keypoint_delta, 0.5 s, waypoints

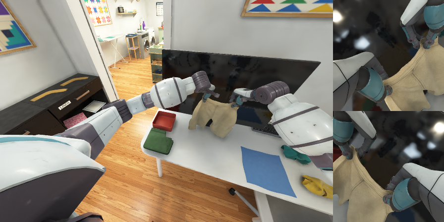R 442 469 561, 6 98 18, -4 -18 98, 0, tips 27 56 151, 31 74 157, 6 61 151. L 271 471 620, 6 98 18, -62 18 -77, 0, tips 20 -52 151, 25 -71 155, 6 -67 153. Base. Head 25 43. Camera 1080, 0 68 73, 100 0 0

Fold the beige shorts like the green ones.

R464574404512495533512489531t499525488i498470488m500496498 L465574404510495533510489531t506473487i504525489m501507496 B500500500
